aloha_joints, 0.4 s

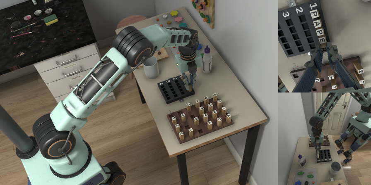R joints 3 58 22 75 -24 52 -50, 620 102 63, -1 0 -100, 96 -27 -1, 13. Torso joints 315. Base. Camera 95 -621 1126, 23 60 -76, 83 -54 -17
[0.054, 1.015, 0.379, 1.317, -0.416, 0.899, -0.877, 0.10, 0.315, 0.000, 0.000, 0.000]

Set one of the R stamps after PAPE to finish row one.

[0.051, 1.031, 0.374, 1.316, -0.419, 0.885, -0.875, 0.05, 0.315, 0.000, 0.000, 0.000]
